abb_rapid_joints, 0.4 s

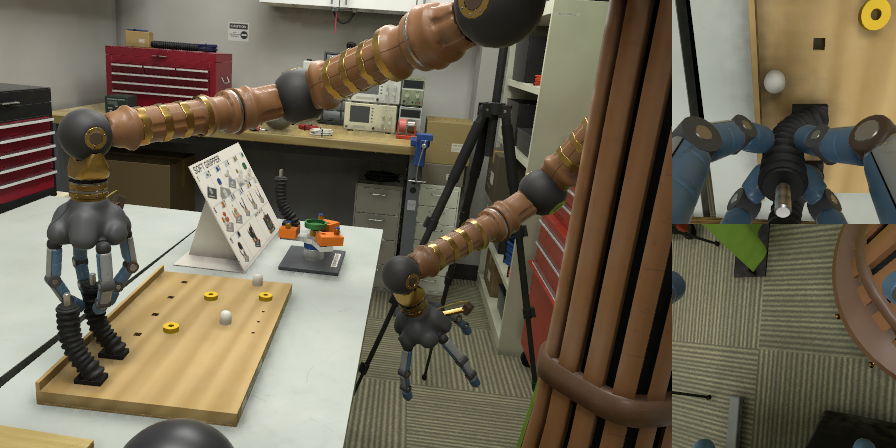R joints 5 36 -106 79 35 -103 -6, 361 17 620, 5 -52 -85, -13 84 -52, 195, tips 0 -110 179, 109 0 179, 0 109 179, -109 0 179. L joints 10 68 97 91 -67 -84 -4, 423 760 869, 0 0 -100, 17 -99 0, 30, tips 0 25 179, 25 0 178, 0 -25 179, -25 0 178. Torso joints 413. Base. Camera -601 907 1311, 82 -50 -28, -50 -86 7
T_ROB_R: MoveAbsJ [4.7,35.8,-106.1,79.5,34.5,-103.3,-6.0], vmax, fine, tool0;
T_ROB_R: g_MoveTo 195.4;
T_ROB_R: Set_thumb [0.0,-109.6,178.9];
T_ROB_R: Set_index [109.4,0.0,179.0];
T_ROB_R: Set_middle [0.0,109.4,179.0];
T_ROB_R: Set_ring [-109.4,0.0,179.0];
T_ROB_L: MoveAbsJ [10.0,67.7,97.4,91.1,-67.1,-83.7,-4.1], vmax, fine, tool0;
T_ROB_L: g_MoveTo 29.9;
T_ROB_L: Set_thumb [0.0,25.0,178.6];
T_ROB_L: Set_index [24.6,0.3,178.0];
T_ROB_L: Set_middle [-0.1,-24.6,178.8];
T_ROB_L: Set_ring [-25.3,-0.3,178.4];
Set_torso [413.4];
Set_base [0.0,0.0,0.0];

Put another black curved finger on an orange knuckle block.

T_ROB_L: MoveAbsJ [9.9,68.1,96.9,91.6,-67.4,-84.3,-4.2], vmax, fine, tool0;
T_ROB_L: g_MoveTo 12.4;
T_ROB_L: Set_thumb [0.0,12.0,171.6];
T_ROB_L: Set_index [5.6,0.3,168.0];
T_ROB_L: Set_middle [-0.1,-4.0,167.9];
T_ROB_L: Set_ring [-5.8,-0.3,168.5];
